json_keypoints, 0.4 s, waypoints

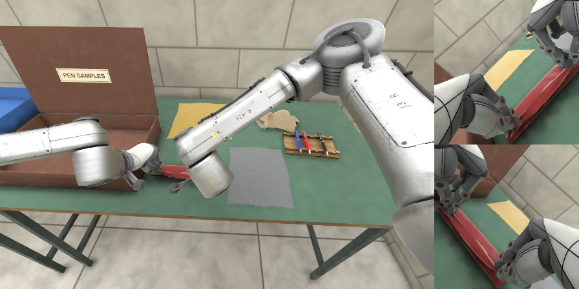R 524 -10 875, 20 -4 -98, 98 8 20, 0, tips 17 42 135, 27 53 135, 7 53 136, -11 47 60. L 557 144 874, 20 -4 -98, -87 45 -20, 0, tips 19 -50 134, 28 -54 136, 6 -47 134, -11 -51 132. Base. Camera 135 -9 1372, 72 -9 -69, -12 -99 0
{"right": {"points": [500.1, -4.7, 992.2, 514.4, -10.6, 872.7, 533.9, -8.9, 876.7], "thumb": [17.1, 42.2, 134.9], "index": [26.6, 53.0, 135.4], "middle": [6.9, 53.4, 135.7], "ring": [-11.2, 47.1, 60.2]}, "left": {"points": [533.2, 148.9, 991.6, 548.7, 148.3, 872.2, 566.1, 139.3, 876.2], "thumb": [18.5, -50.4, 133.8], "index": [28.0, -53.8, 135.7], "middle": [6.4, -47.3, 133.8], "ring": [-11.1, -51.3, 131.6]}, "base": [0.0, 0.0, 0.000]}

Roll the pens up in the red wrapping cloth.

{"right": {"points": [499.6, -4.9, 992.4, 513.7, -10.9, 873.0, 533.3, -9.1, 876.9], "thumb": [20.9, 74.6, 119.5], "index": [20.9, 38.2, 128.6], "middle": [4.5, 38.1, 126.5], "ring": [-11.2, 47.2, 60.2]}, "left": {"points": [533.4, 148.9, 991.8, 548.7, 148.4, 872.3, 566.2, 139.4, 876.3], "thumb": [21.5, -77.0, 119.9], "index": [20.2, -35.5, 127.1], "middle": [5.7, -42.7, 131.2], "ring": [-11.1, -51.8, 131.5]}, "base": [0.1, 0.1, 0.000]}
